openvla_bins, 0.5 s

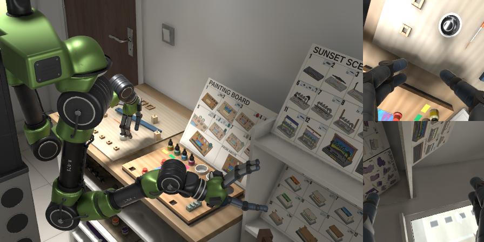R 207 179 1316, 97 -14 -21, -23 -85 -47, 126, tips 0 -75 146, 12 74 147, -12 74 147. L -199 40 1972, -3 88 48, 45 -42 79, 47, tips 0 32 145, 12 -31 147, -12 -32 146. Base. Camera 1952, 1 -86 -51

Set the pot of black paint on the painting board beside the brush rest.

128 128 128 128 128 128 255 128 128 128 128 128 128 128 128 128 105 126 168 129 116 121 95 128 128 128 128 128 128 128 128 128 128 128 128
